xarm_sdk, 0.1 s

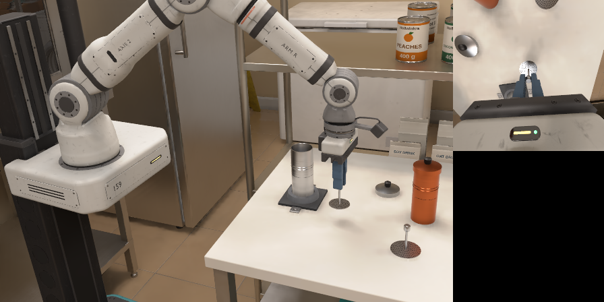R 661 158 103, -1 0 -100, 0 -100 0, 11. Camera 1002 -854 689, -48 77 -42, 86 50 -8
arm.set_servo_cartesian([660.8, 157.9, 102.7, 180.0, 0.4, 0.1])
arm.set_gripper_position(88)

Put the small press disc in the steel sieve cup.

arm.set_servo_cartesian([651.5, 162.2, 155.4, 180.0, 0.4, 0.1])
arm.set_gripper_position(0)
